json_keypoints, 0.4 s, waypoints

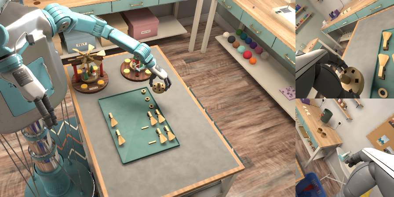R 440 -115 615, 0 0 -100, 100 -8 0, 96, tips 15 -12 123, 21 106 124, 4 106 125. L 346 572 150, 0 0 -100, -91 -42 0, 64, tips 15 -7 124, 24 -85 126, 6 -86 125. Base. Camera 966 -324 1208, -42 54 -73, 76 65 4
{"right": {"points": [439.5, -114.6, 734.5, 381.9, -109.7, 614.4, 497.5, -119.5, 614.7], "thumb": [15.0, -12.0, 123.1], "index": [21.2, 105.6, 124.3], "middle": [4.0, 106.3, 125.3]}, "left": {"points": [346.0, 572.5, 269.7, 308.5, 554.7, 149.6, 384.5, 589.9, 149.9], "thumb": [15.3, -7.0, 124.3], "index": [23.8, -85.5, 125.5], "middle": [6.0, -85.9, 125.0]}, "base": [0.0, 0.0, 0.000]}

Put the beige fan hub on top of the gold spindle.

{"right": {"points": [439.3, -114.8, 734.5, 381.8, -110.0, 614.3, 497.4, -119.8, 614.6]}, "left": {"points": [238.2, 659.6, 319.3, 205.9, 646.8, 199.4, 270.4, 671.9, 199.3], "thumb": [16.0, -19.9, 123.6], "index": [23.0, -78.4, 125.4], "middle": [6.1, -79.9, 124.3]}, "base": [0.1, -0.2, 0.000]}
